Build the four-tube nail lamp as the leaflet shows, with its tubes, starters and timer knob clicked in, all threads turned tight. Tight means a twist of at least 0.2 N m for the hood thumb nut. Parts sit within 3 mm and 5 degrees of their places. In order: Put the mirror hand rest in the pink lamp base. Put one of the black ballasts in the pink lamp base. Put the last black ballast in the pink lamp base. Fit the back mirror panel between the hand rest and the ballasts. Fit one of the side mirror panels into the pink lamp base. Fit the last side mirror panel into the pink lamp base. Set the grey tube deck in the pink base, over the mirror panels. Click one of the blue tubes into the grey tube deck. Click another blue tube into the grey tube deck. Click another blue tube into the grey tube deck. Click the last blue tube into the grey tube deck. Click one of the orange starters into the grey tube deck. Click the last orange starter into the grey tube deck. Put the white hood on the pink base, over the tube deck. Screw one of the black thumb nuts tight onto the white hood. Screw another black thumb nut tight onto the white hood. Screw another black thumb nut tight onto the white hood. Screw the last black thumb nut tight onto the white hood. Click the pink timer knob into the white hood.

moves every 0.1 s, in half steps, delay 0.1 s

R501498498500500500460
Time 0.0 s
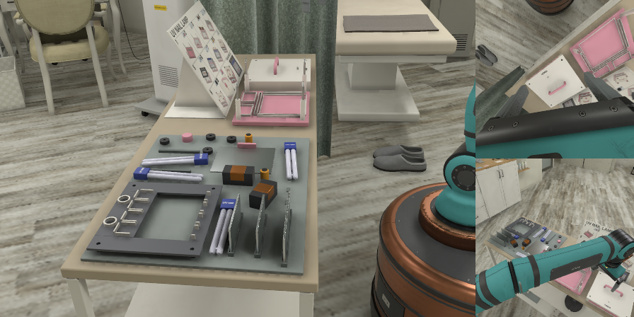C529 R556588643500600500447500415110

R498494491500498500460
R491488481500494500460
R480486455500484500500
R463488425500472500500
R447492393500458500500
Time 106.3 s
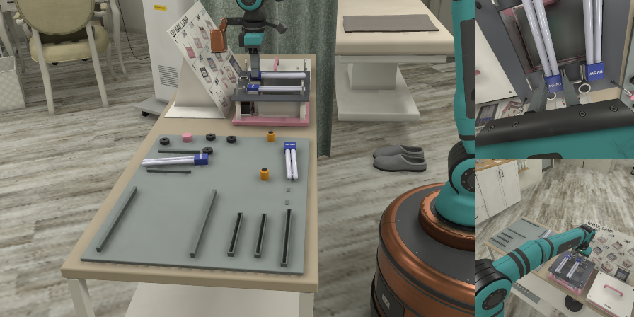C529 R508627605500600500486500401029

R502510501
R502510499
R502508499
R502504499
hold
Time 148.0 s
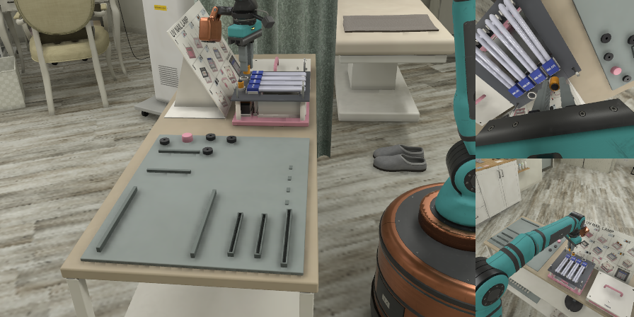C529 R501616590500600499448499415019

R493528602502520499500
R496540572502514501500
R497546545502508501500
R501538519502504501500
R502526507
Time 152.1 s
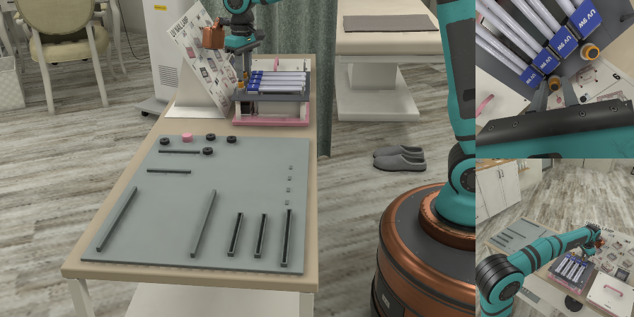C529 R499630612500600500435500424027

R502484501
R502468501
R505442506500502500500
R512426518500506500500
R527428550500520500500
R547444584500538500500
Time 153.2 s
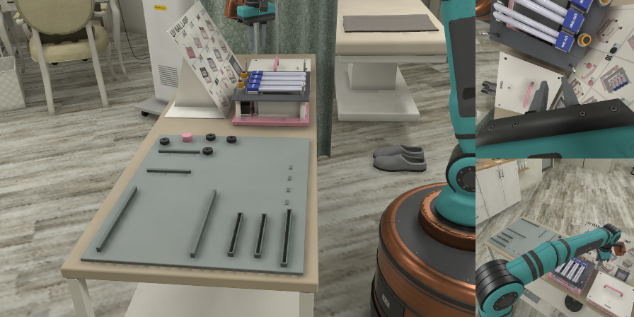C529 R512615637500600499409500459027

R567524623502568499500
R554542603501554498500
R543554583502542499500
R528558554502526499500
R516554530
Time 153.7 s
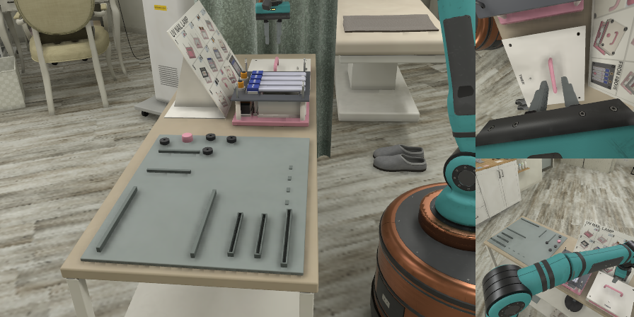C529 R525622663500600499400500508027

R509542511
R503530503
R502514501500500500500
R501504498
hold
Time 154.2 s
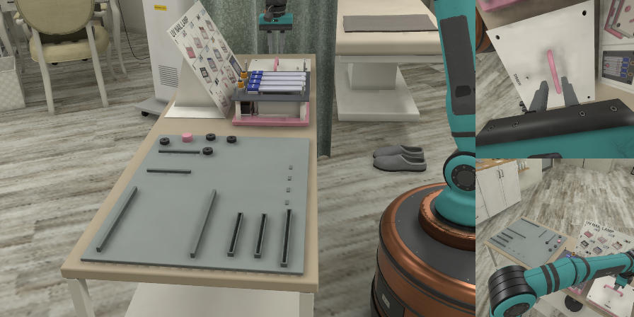C529 R527631668500600500401500513027

hold
R501498498
hold
R499498498
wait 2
R501498498
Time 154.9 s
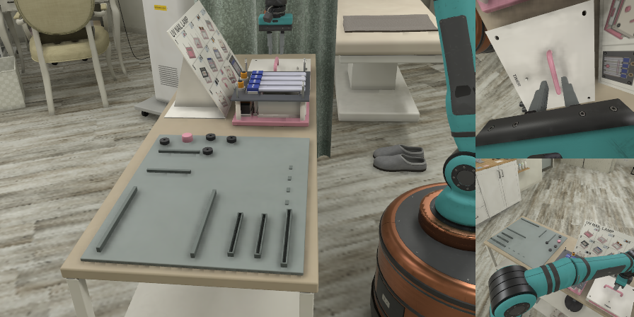C529 R527631667500600500401500513027

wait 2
R502504499500500500511
R502514499
R502528499
R501538498
R501540498
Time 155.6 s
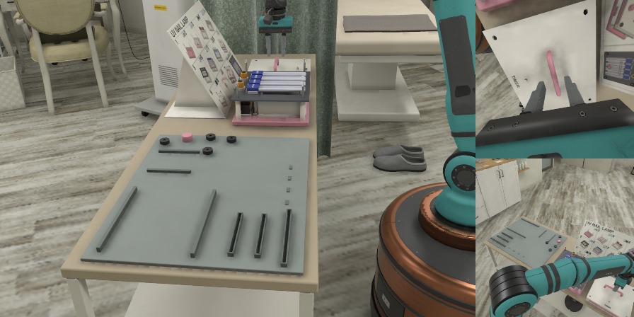C529 R527634667500600500401500513038

R501534498
R503524497
R501514498
hold
hold
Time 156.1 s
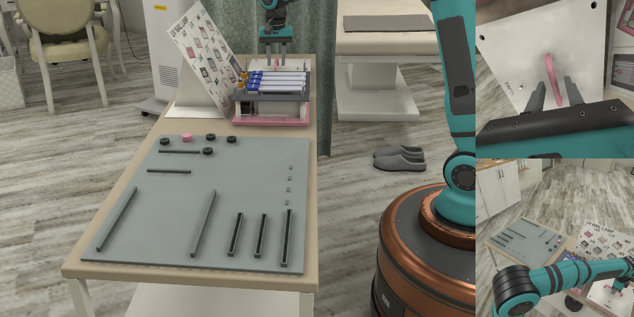C529 R527641667500600500401500513038

hold
hold
hold
R502498499502500501462
hold
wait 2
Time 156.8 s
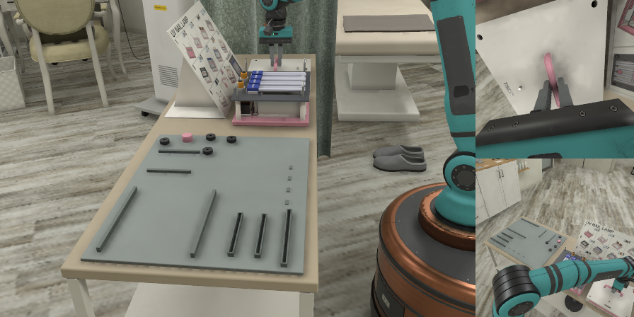C529 R527642667500600500401500513012

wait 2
R501484498
R501464498
R501430498
R501398498
R500366492
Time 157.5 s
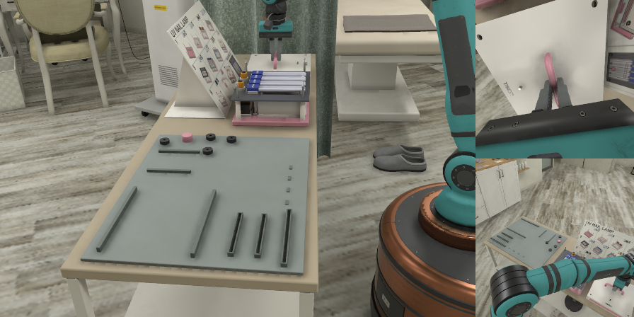C529 R527635667500600500401500513012

R497352480
R494360448
R489382414
R485424377
R479458355
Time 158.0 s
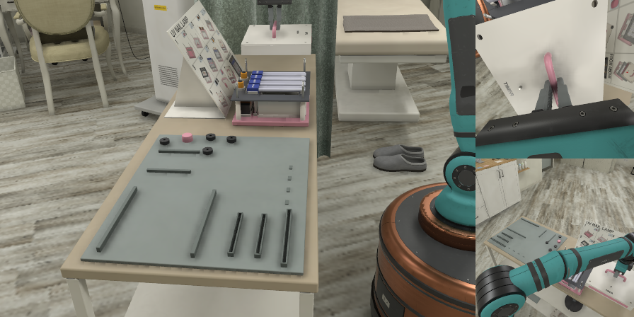C529 R526606657500600501401500513012

R479484342498500499500
R477494340
R481498343
R481498349
R483500364
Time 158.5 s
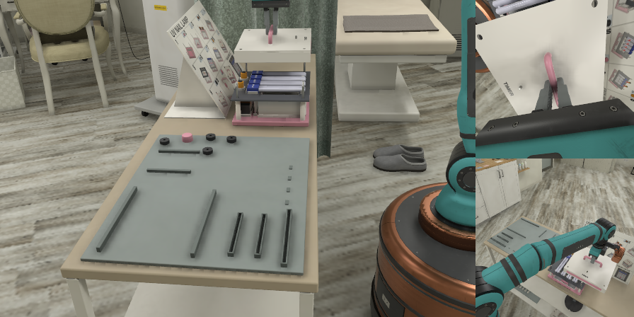C529 R521603623500600501401500513012

R484500381
R489508407
R493512429
R497518460
R499518481
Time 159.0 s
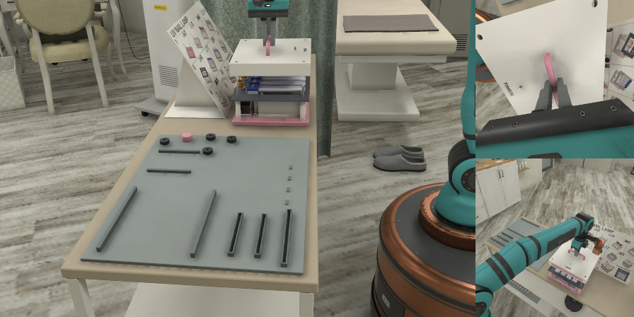C529 R518605600500600500401500513012

R501510496
R502504501
R502498501
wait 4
R504496501
hold
hold
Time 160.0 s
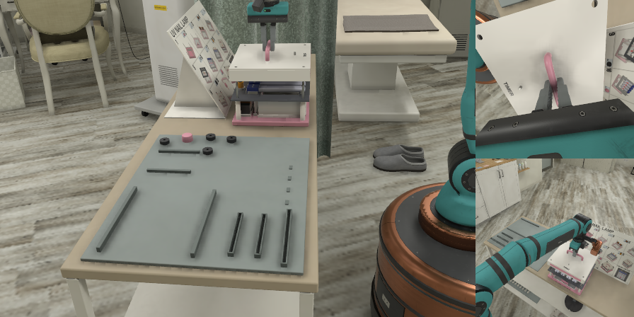C529 R518607599500600500401500513012

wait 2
R502496501
R502498501
R502502501
R502506501
R502510501
R502510501
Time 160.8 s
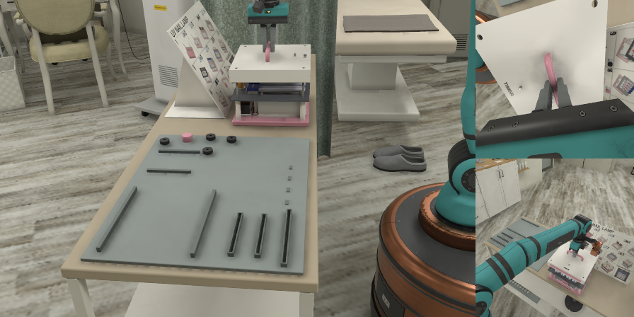C529 R518608599500600500401500513012

R502510501
R502508501
R504508499
R504510499
R502510499
